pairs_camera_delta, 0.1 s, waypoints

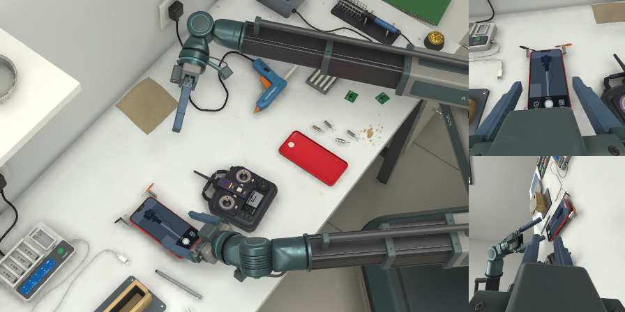R -129 -69 1767, -22 96 -19, -15 16 98, 22. L -117 163 1710, -67 -15 73, 60 -68 41, 80. Camera 1636, 3 -49 -87

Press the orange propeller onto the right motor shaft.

R: position x=+0 y=+1 z=+0 rotation rx=-0.1 ry=+0.3 rz=-0.3 | L: position x=+27 y=+7 z=-29 rotation rx=+3.8 ry=-4.5 rz=+2.6
